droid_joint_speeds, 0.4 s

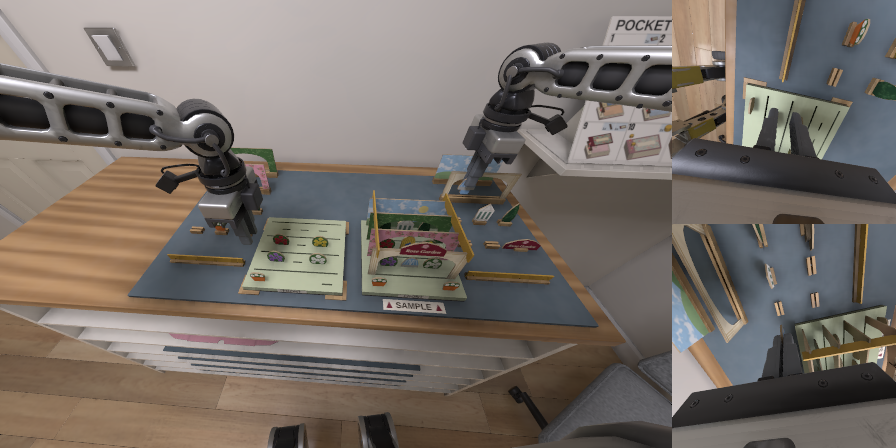R joints 112 52 -117 80 -75 83 -57, 508 -348 1009, 1 0 -100, -99 17 0, 2. L joints 114 32 -122 103 -73 68 -38, 434 137 965, -1 0 -100, 98 -17 -1, 18. Torso joints 425. Base. Head -6 46. Camera 120 -8 1300, 69 -7 -72, -10 -100 0

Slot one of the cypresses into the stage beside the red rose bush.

[0.22, -0.23, 0.04, 0.39, 0.16, 0.07, 0.57, 1.00, -0.24, -0.29, 0.09, -1.11, 0.21, 0.22, -0.73, 0.84, 0.001, 0.000, 0.000, 0.000, 0.00, 0.00]
